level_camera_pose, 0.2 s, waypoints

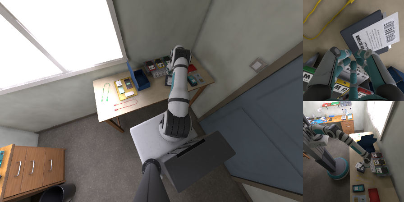R 212 865 807, 0 100 0, -100 0 -6, 20, tips 0 -22 147, 16 -5 147, 10 12 146, -9 13 146, -16 -5 147. Base. Camera 1824, 0 89 46, 100 0 0
R553716452500600500400500494020t500500500i500500500m500500500r500500500l500500500 B500500500

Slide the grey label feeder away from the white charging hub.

R553716453500600500400500493011t500507497i492502495m494493496r506493496l509502495
